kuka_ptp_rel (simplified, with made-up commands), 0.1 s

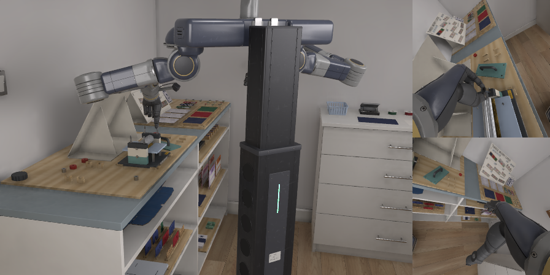R joints 91 80 -69 121 87 -76 9, 390 -299 278, -1 0 -100, 94 35 -1, 96, tips 15 -25 115, 21 119 116, 4 119 117, -13 120 113, -28 116 93. L joints 66 75 -100 118 52 -56 34, 441 170 144, 0 0 -100, -90 43 0, 3, tips 16 -34 124, 16 -59 125, 6 -45 63, -10 -43 56, -22 -42 51. Torso joints 658. Base. Camera -1162 776 569, 85 -45 -27, -46 -89 1

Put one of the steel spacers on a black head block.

L: PTP_REL {A1 0.11, A2 -0.35, A3 -0.41, A4 -0.17, A5 -0.46, A6 0.26, A7 -0.07}
L: GRIP(0.0)
